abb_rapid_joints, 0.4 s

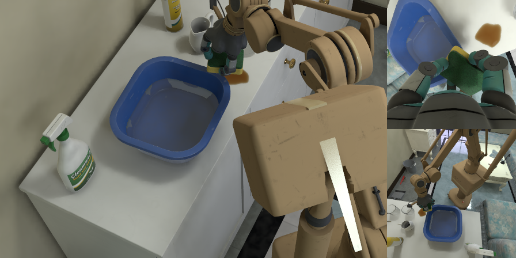R joints -6 41 126 20 80 116, 671 142 191, 14 36 -92, -34 -86 -39, 51, tips 0 -18 121, 39 22 120, -39 22 120. Torso joints 120. Camera -374 420 1509, 54 -10 -84, -29 -95 -8
MoveAbsJ [-6.0,41.5,125.9,20.4,79.6,115.7], vmax, fine, tool0;
g_MoveTo 51.0;
Set_thumb [0.0,-17.9,120.9];
Set_index [38.9,22.5,119.8];
Set_middle [-38.9,22.5,119.8];
Set_torso [119.9];

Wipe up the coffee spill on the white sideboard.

MoveAbsJ [-2.1,47.2,126.9,19.4,76.7,122.8], vmax, fine, tool0;
g_MoveTo 36.2;
Set_thumb [0.0,-15.4,120.1];
Set_index [36.5,20.7,119.2];
Set_middle [-36.5,20.7,119.3];
